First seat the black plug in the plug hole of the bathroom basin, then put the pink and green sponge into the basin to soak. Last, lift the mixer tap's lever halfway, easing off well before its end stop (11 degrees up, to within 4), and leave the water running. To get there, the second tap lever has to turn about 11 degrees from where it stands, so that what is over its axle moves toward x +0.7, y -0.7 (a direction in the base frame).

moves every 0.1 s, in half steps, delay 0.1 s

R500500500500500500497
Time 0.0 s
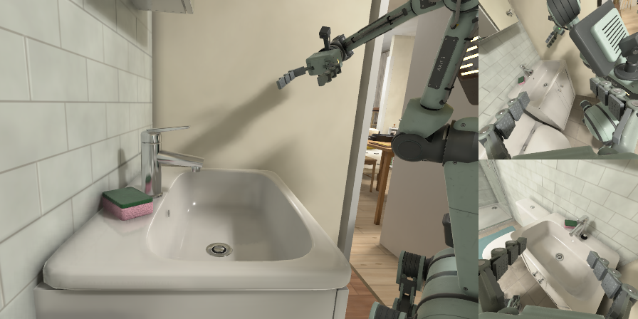C512 R537485431438551440433505574116e608439390 L626462332445540573582512556116e698513272

R494504500
R486512500501498499490
R467524500504494499500
R452536501504492499480
R436546502506490497500
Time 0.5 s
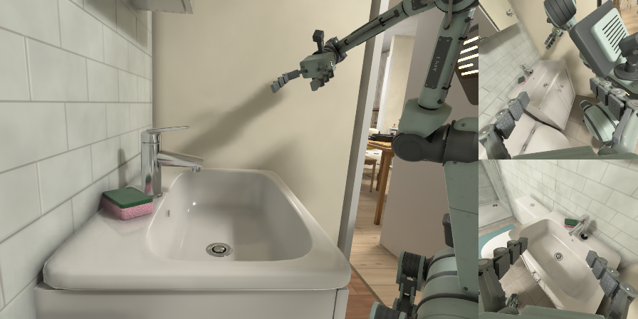C512 R532489431440552440431504572109e604439391 L626462332445539573582512556116e698513272

R425554502507488496482
R418558500509488497500
R417558499509488497484
R417558496509488497500
R415558495509488497485
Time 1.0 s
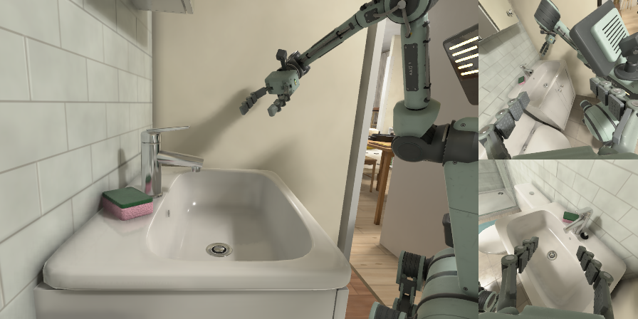C512 R510504431450559437423503563076e583442398 L626462332444539573582512556116e698513272

R414556496509488497500
R414552493507488499487
R413552492507488499500
R414550490509490497491
R414548488509490497500
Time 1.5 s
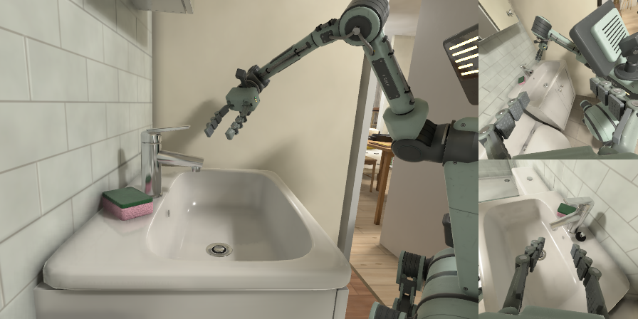C512 R486519429461565435415501553055e563452405 L626462332444539573582512556116e698513272

R413546486509488497497
R413544483509488497500
R413542483507490499500
R417538482507490499500
R428532482507490499500
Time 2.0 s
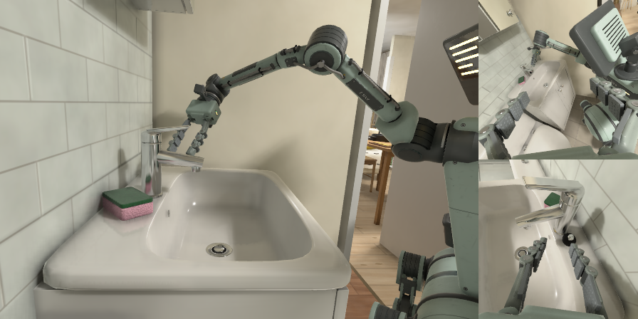C512 R462532425471571436409501542049e547467413 L626462332444539573582512556116e698513272

R445522486506494500500
R466512491503498500500
R482504495
R490502498
hold
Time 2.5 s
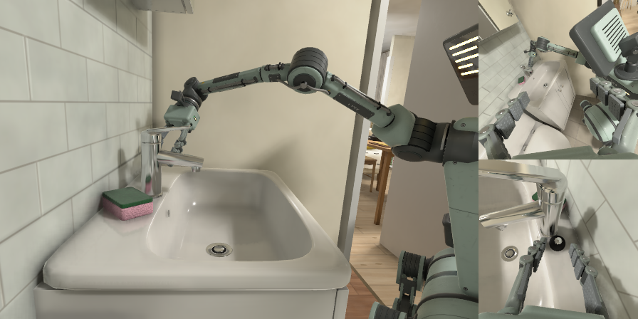C512 R451536423475574437407501538049e540478419 L626462332445540573582512556116e698513272

hold
hold
R499500499500494500500
R496502498500490500500
R493506498500486500500
R493510496500480500500
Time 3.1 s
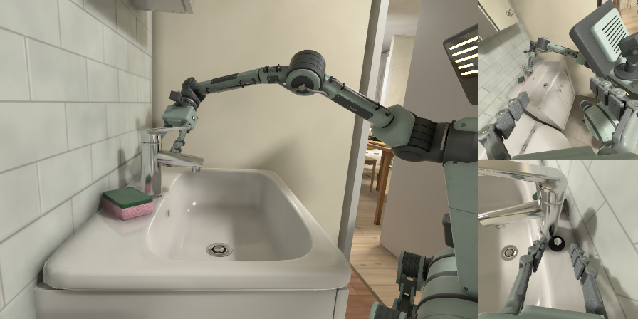C512 R451537422477574437406500534049e539480421 L626462332445540573582512556116e698513272

R492518491500480500500
R490526487500482500500
R492530480499488501500
R495532480
R496526481
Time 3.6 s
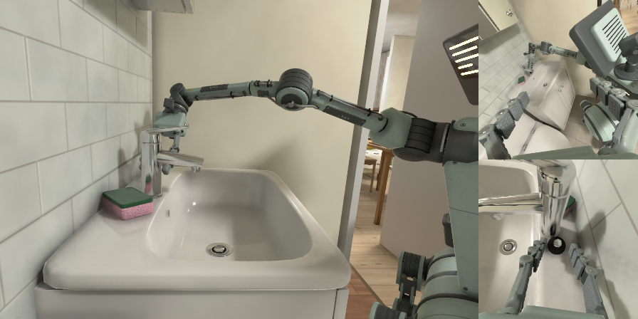C512 R448542419488574434402500518049e534490427 L626462332445540573582512556116e698513272

R498520486500500500500
R499514490
R499508493
hold
hold
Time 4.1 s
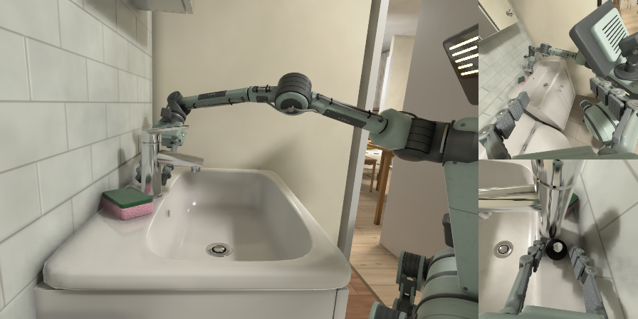C512 R448547416488574433402500518049e534492425 L626462332445540573582512556116e698513272

R500498500500500500460
R500498500500500500460
R500500500500500500460
R500500500500500500460
R500500500500500500462
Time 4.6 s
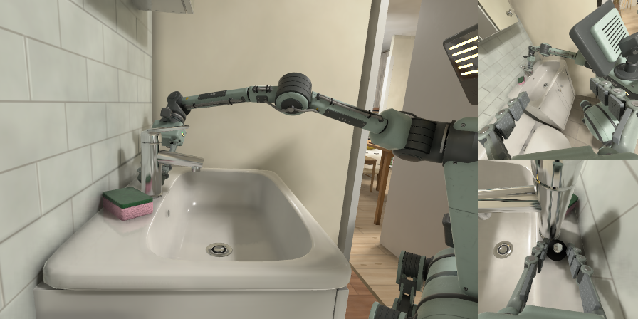C512 R448547416488574433402500518032e534492425 L626462332445540573582512556116e698513272

hold
hold
hold
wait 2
R500494503
R501486507
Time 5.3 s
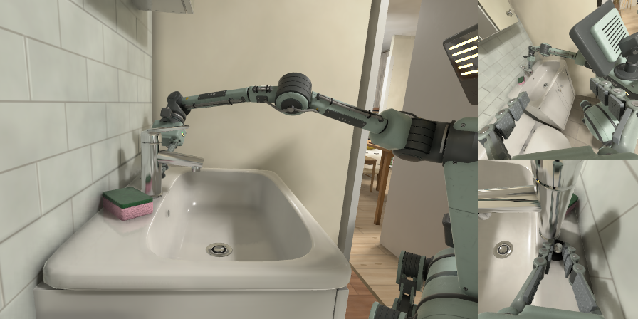C512 R448547416488574433402500518019e534492425 L626462332445540573582512556116e698513272

R511478512500506500500
R524474513500512500500
R543474514501520499500
R560478515503526497500
R572486515503530497500
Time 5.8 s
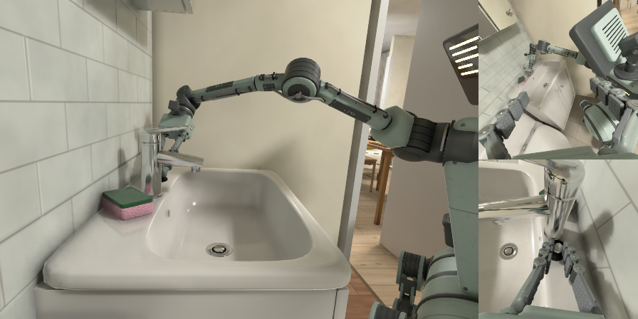C512 R453542419481573435404500528019e538482419 L626462332445540573582512556116e698513272

R576496514503534497500
R579506514503536497500
R580510512503534497500
R572512512503530497500
R562514510502528496500
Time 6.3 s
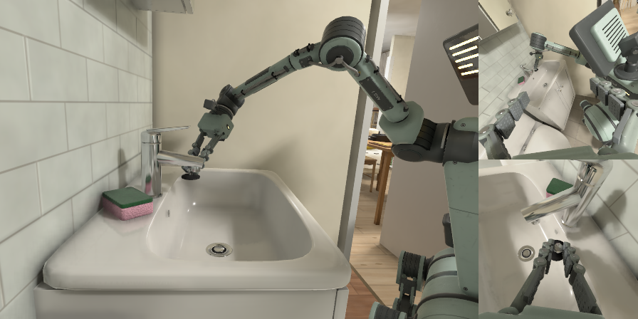C512 R474541422462575446418500557019e554465399 L626462332445540573582512556116e698513272

R545512507500520497500e530484474
R528508504501512499500
R511504503
hold
R500502500
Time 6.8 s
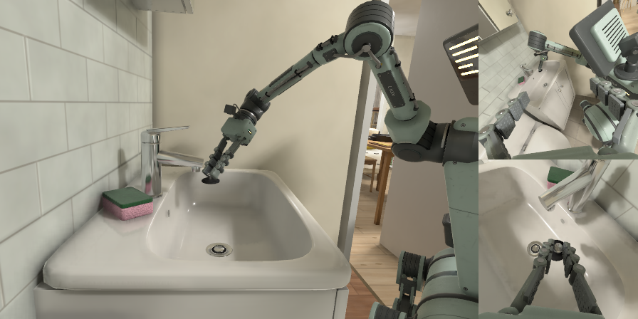C512 R485543424454576454429500570019e561462391 L626462332445540573582512556116e698513272

hold
R501502499
R503508492500502500500
R508518482500504500500
R517536468500508500500
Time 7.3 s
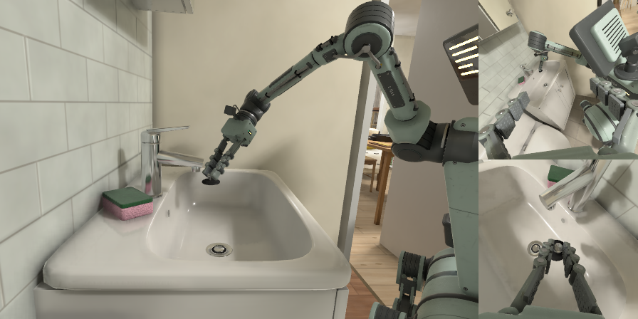C512 R485544423454576454429500570019e561462391 L626462332445540573582512556116e698513272

R522554457500510500500
R525570451500510500500
R525582451500510500500
R521590458500510500500e498536466
R515588469500508500500e488540478
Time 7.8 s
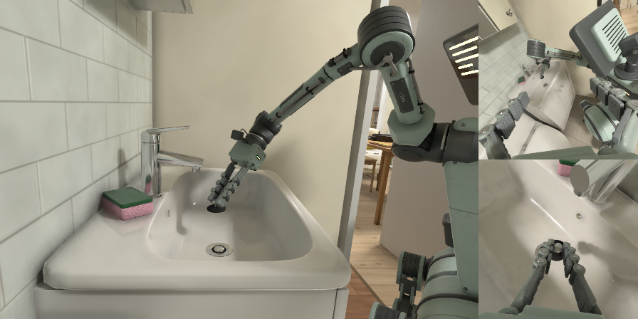C512 R491561412450575458436500577019e564469380 L626462332445540573582512556116e698513272

R512578481e481542485
R507564490501502499500e480538491
R503544494
R501528499499502499500
R501516501
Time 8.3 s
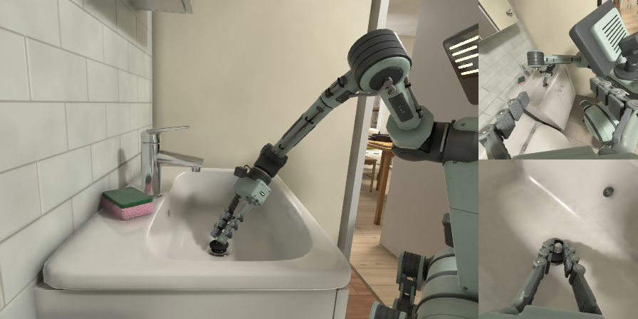C512 R494580406448576460439500579019e560479376 L626462332445540573582512556116e698513272

R500508500
hold
hold
R499506499501500499527
hold
hold
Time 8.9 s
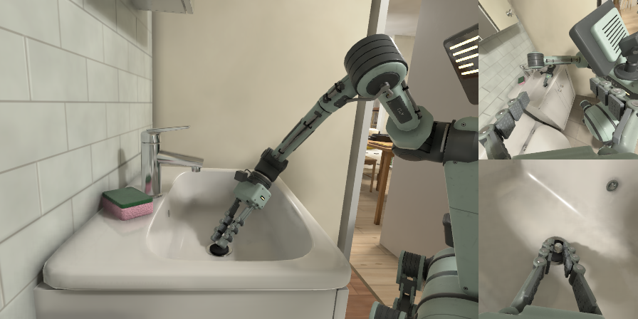C512 R494582407447575460440500580019e559480376 L627462332445539573582512556116e698513272

hold
hold
hold
hold
hold
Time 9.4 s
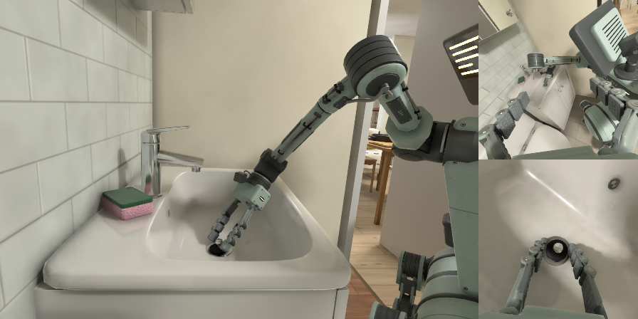C512 R494583406448576460440500580046e559481376 L626462332445540573582512556116e698513272

R500498500
R501490501
R503482500
R502472496
R499462487500502500507
R494460470500504500500e539470486
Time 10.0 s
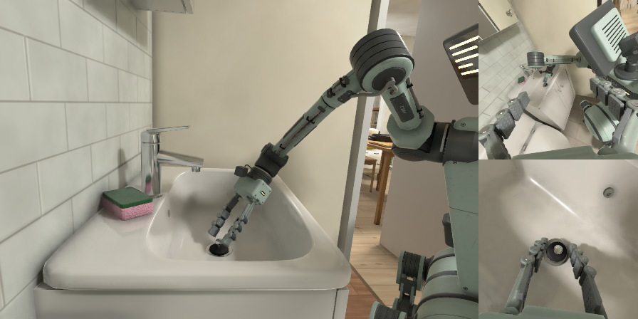C512 R494578406448576461440500580046e561478375 L626462332445540573582512556116e698513272

R487464452500508500515e549472479
R476466437500514497500e556480469
R465466431500520497519e558484468
R457462436500526497500e552484476
R452458446500530497506e543486484
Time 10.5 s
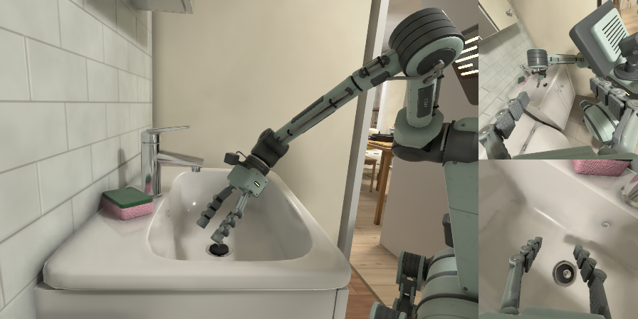C512 R487568391444577468451501587067e574472368 L626462332445540573582512556116e698513272

R450456459500532497500e531486490
R453456467500534497506
R456456473499534496500
R457456478499534496505
R458458482500536497500
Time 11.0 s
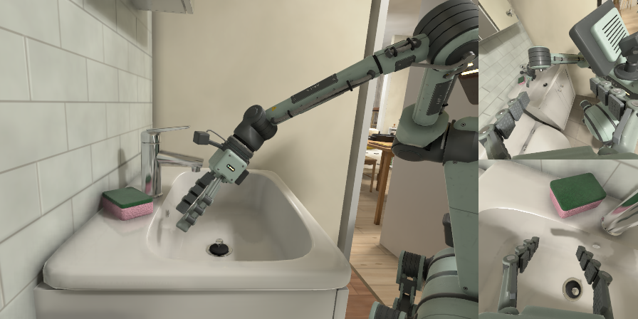C512 R474555381440579486480502598080e582469365 L626462332445540573582512556116e698513272

R459462486500536497503
R462464489500536497500
R465466489500536497500
R466468491500536497500
R469468493497536497500
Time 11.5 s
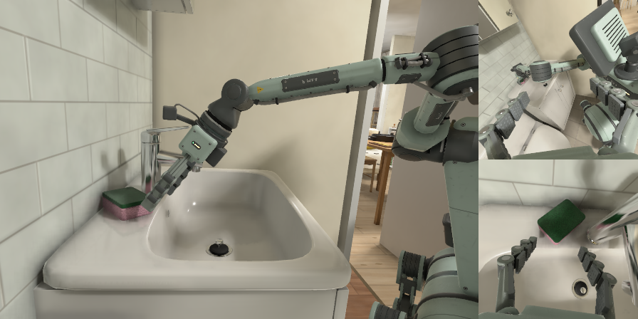C512 R463545377442581508514501599086e582480358 L626462332445540573582512556116e698513272

R469468493497536497500
R469470493500534497500
R473474495500532497500
R477478497499526499500
R484484498500518500500
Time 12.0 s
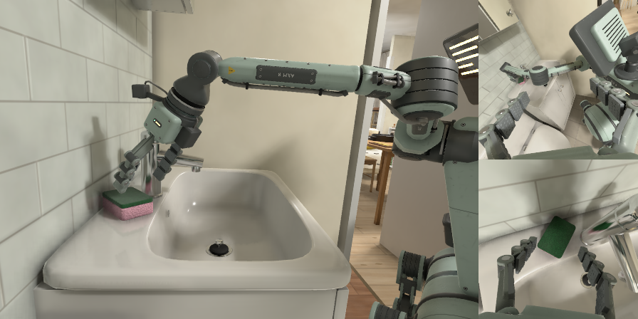C512 R455537375450583525545500589086e572490360 L626462332445540573582512556116e698513272

R490490498500510500500
R496496498500504500500
R499498499
R499498499
hold
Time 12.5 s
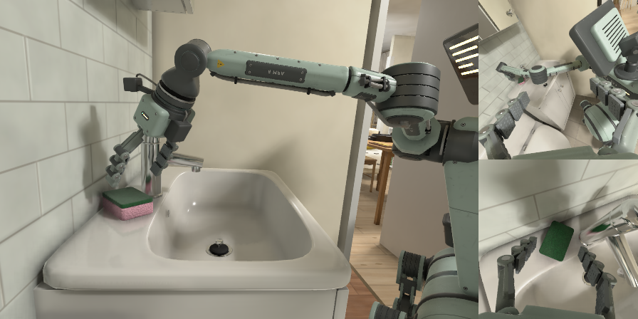C512 R453535375452583529551500586086e567492362 L626462332445540573582512556116e698513272

hold
hold
R499508501500500503500
R496516501503500506497
R491528503508500512500
R489536505509500516500
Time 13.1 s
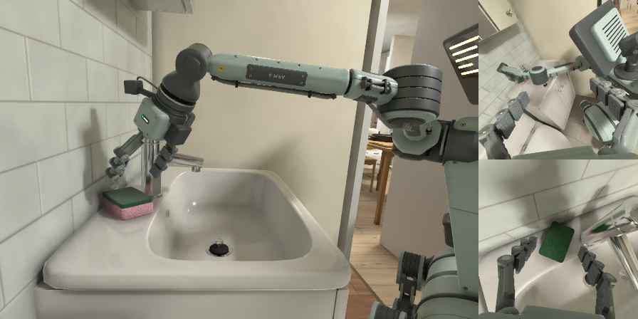C512 R453536375450582529551500586086e568494361 L626462332445540573582512556116e698513272

R486542508509500516500
R486542508508500514500
R486534508507500510500
R487522507
R491514505500500503500
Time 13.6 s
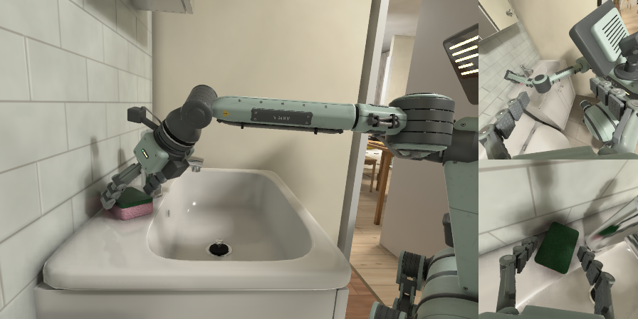C512 R449547377441572536551500586083e571504357 L626462332445540573582512556116e698513272

R496508501
hold
hold
R500500503500500500464
hold
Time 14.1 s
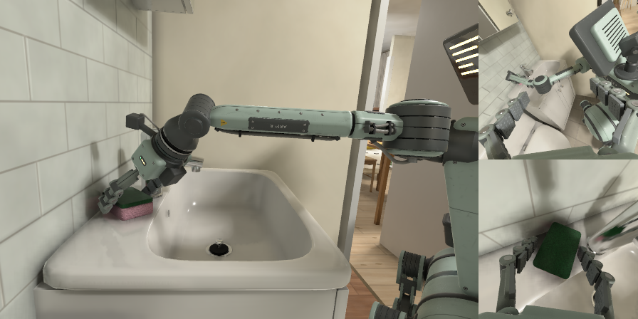C512 R448549378440571536551500586083e570506357 L626462332445540573582512556116e698513272

R500500500
hold
hold
hold
hold
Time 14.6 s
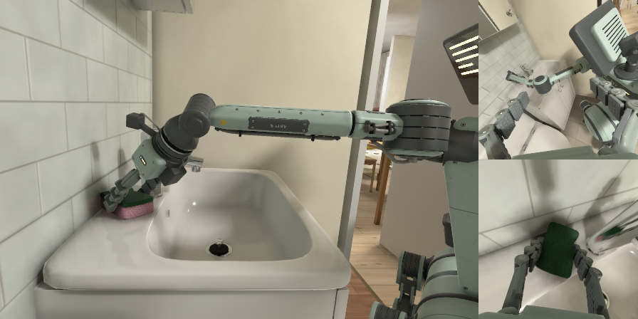C512 R448548378439571536551501586054e570506357 L626462332445540573582512556116e698513272

hold
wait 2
R500496500
R503490500501498499500
R506482500501494499500
R511476500500488500500
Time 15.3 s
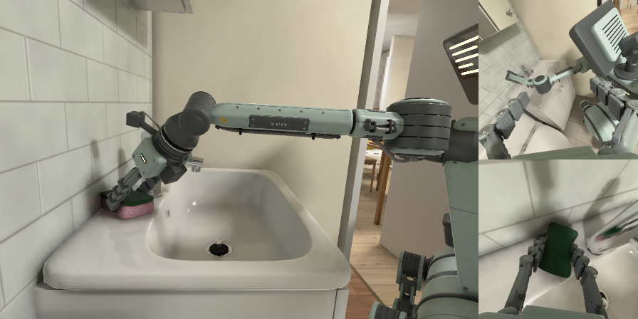C512 R448547378440571536551500586049e570505357 L626462332445540573582512556116e698513272

R516478502499478499500
R518484502500472497500
R518490502499468496500e524436505
R521494502500466494500e521428513
R524494502500466494500
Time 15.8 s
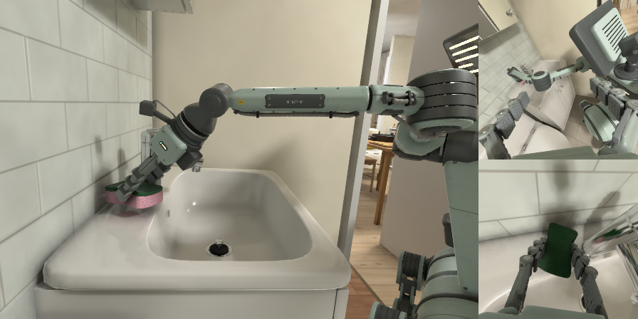C512 R452543378435573521531500595049e577493356 L626462332445539573582512556116e698513272

R527496502499464496500
R532498505500464497500
R539498507502464496500
R545502507500464494500
R546504508500464494500
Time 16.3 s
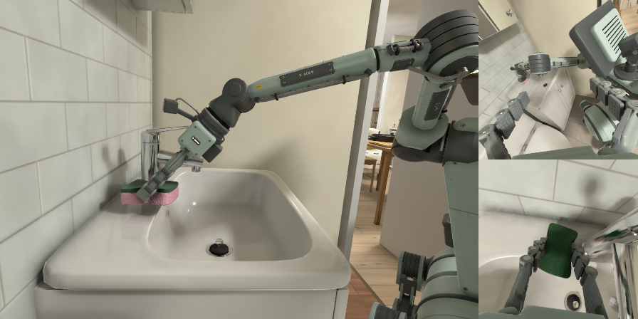C512 R461542379434575499497499600049e581472364 L626462332445539573582512556116e698513272

R545506507500466494500
R541508505502470496500
R531508504500478497500
R518504502500486497500
R507502502
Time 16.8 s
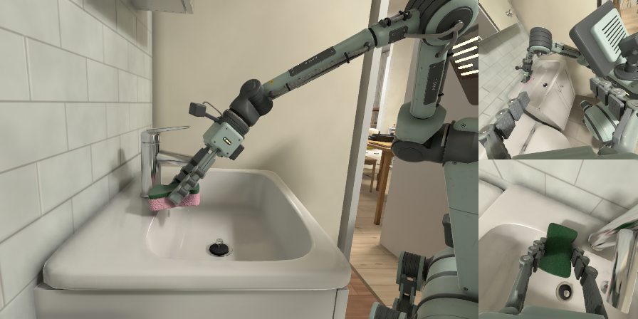C512 R472543381439577480469500595049e583456376 L626462332445539573582512556116e698513272

hold
R500500500500500500500
hold
hold
R507508504
R517518506
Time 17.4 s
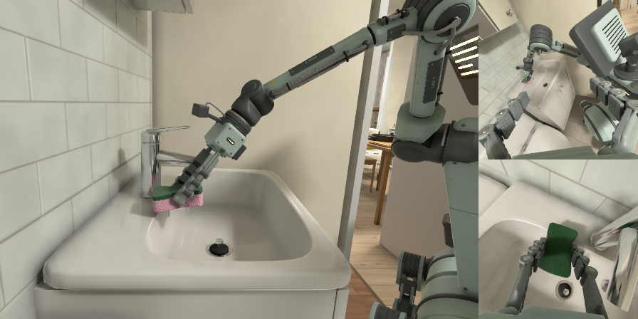C512 R473544381441578479466500594049e583456377 L626462332445540573582512556116e698513272

R529534508500502500500
R539548510e503494503
R545566513500502500500
R548578513499504501500
R542586510
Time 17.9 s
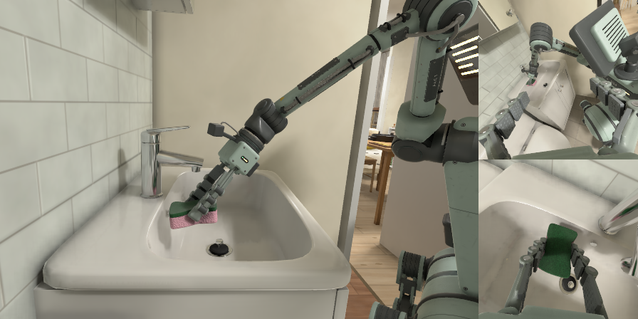C512 R482555384440577479468500595049e583455377 L626462332445540573582512556116e698513272

R532586508501502501500e489564447
R521580508e483564456
R514570506500502500500e483560464
R507550502
R503534500
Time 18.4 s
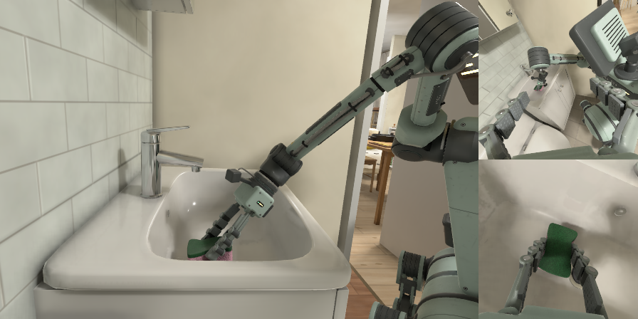C512 R490577386439577481470500595049e580471365 L626462332445540573582512556116e698513272

R500520500
R500512500
hold
hold
R500500500500500500526
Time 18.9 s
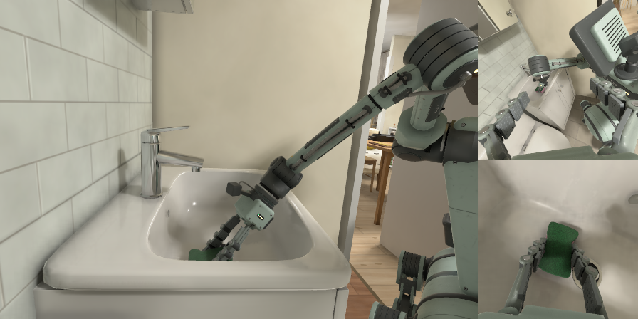C512 R491583386439577481470500595049e578477362 L626462332445540573582512556116e698513272

hold
hold
R500502500
hold
hold
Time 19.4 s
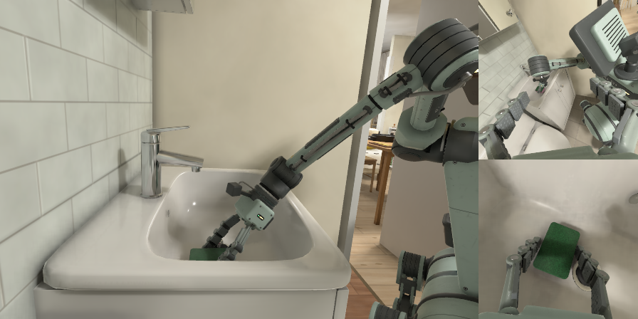C512 R491583386439577481470500595075e579477362 L626462332445540573582512556116e698513272

R500498500
R500490500
R501480501
R504464502e512462519
R507448504500500500497e519446526
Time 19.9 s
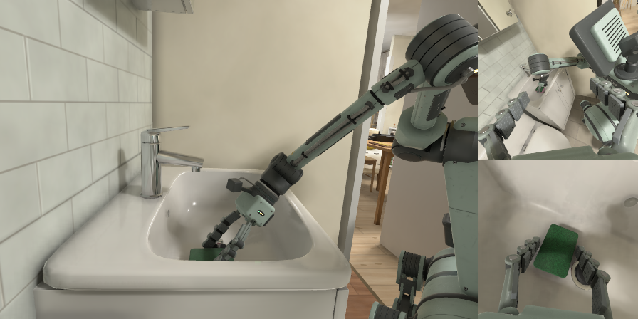C512 R491580386439577481470500595075e579475362 L626462332445540573582512556116e698513272

R511432512500502500500e532440528
R515420516499504501492e542434530
R518414522498506504500e547432535
R515410527500506506494e553434541
R510410529500506506500e554440545
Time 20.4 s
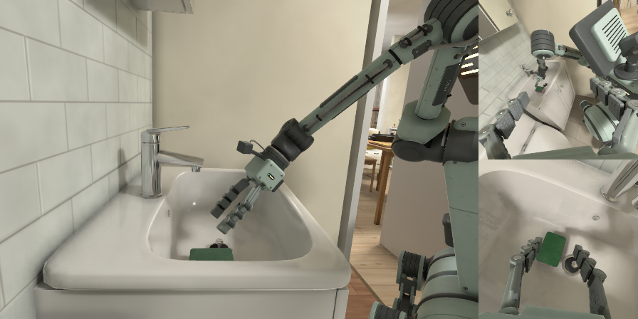C512 R495558390436575482473500596065e589458370 L626462332445540573582512556116e698513272

R505408528497508506494e552442550
R494408528498508507500e547448552
R485410528498510507495e540456551
R475412523498510507500e530468540
R467412523498510507500e522474535
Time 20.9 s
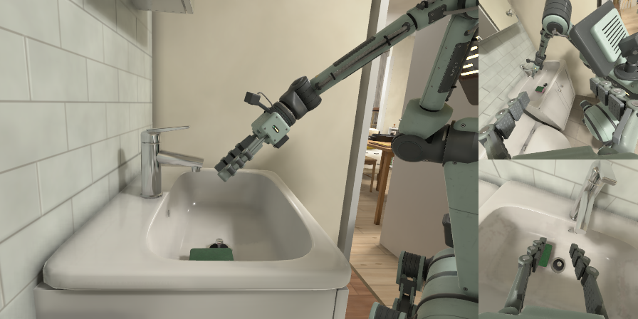C512 R494533398430570487481500598051e603443384 L626462332445539573582512556116e698513272

R460414521500510508500e512488516
R454418518500510508500
R456430514498508507500
R459442512498508507497
R470460509
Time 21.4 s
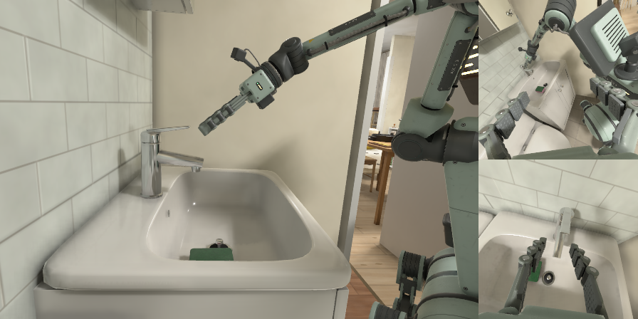C512 R482511403425565492490500599051e606441386 L626462332445540573582512556116e698513272

R483476505500504503500
R491488503500502503500
R496494501500500503500
hold
hold
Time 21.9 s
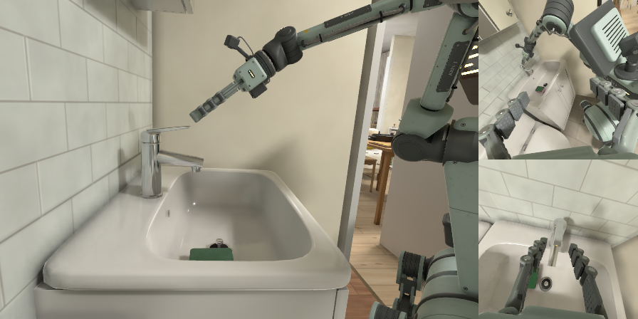C512 R479506405423563494492500600048e604443384 L626462332445540573582512556116e698513272

hold
R496504498
R490508498
R482514498
R476518498
R473520498
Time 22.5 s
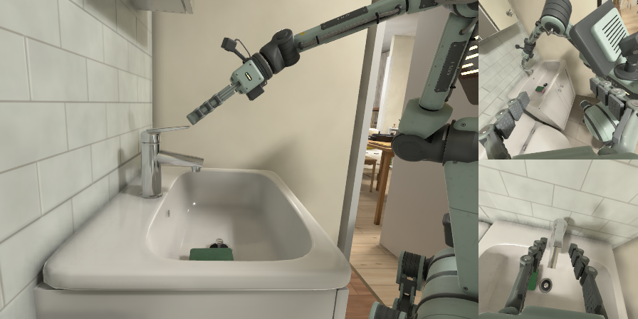C512 R476507404423563494492500600048e601443385 L626462332445540573582512556116e698513272

R473522498
R479520498
R484514498
R492508500
R496504498
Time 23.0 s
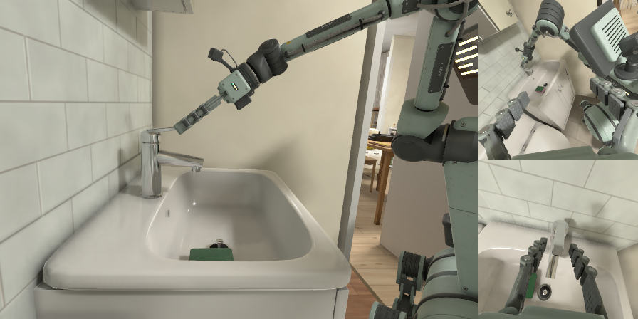C512 R470513404423563494492500600048e594444386 L626462332445540573582512556116e698513272

R499502499
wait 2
R500500500500500500460
R500500500500500500460
R500500500500500500460
hold
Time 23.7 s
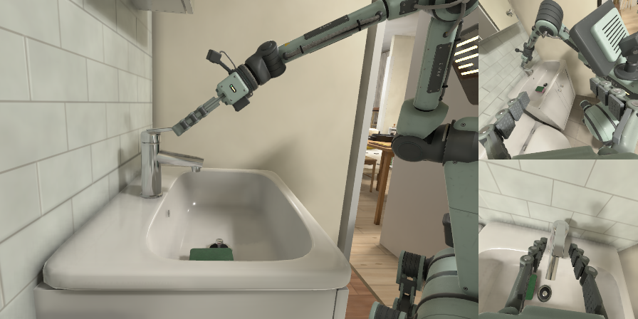C512 R469513404423563494492500600048e593444386 L626462332445540573582512556116e698513272

R500500500500500500460
R500500500500500500463
hold
hold
hold
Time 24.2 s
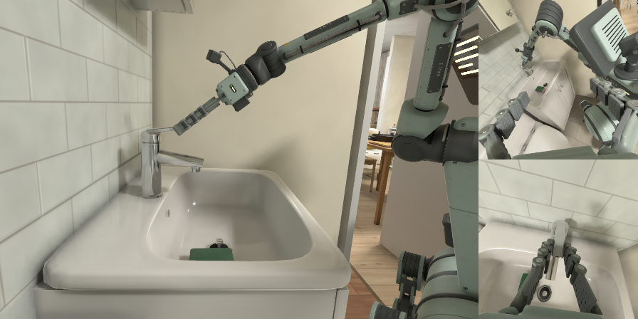C512 R469513404423563494492500600022e593444386 L626462332445540573582512556116e698513272

hold
R500498500
R500496500500500497500
R497494500500500494500
R497494500500500492500
R496492498502500490500
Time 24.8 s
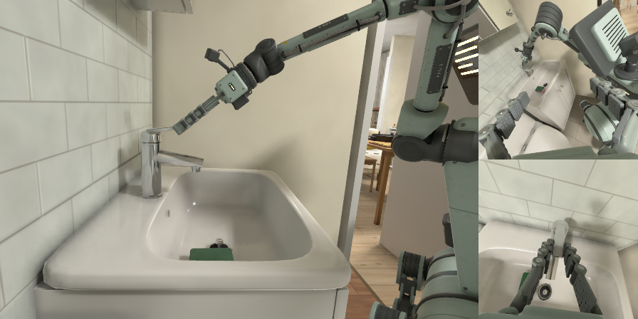C512 R469513404425565494492500600022e593445385 L626462332445540573582512556116e698513272

R494490500500500489500
R493490498500500489500
R494490500502500490500
R494492500500500492500
R494492500500500494500
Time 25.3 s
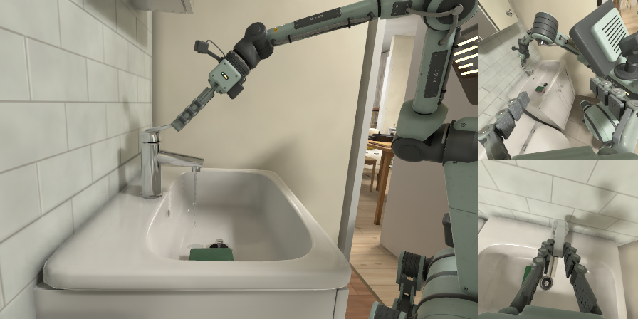C512 R468511404434575495492500600022e588450381 L626462332445540573582512556116e698513272

R497494500500500497500
R497496500501500499500
R497496500500500500500
hold
hold
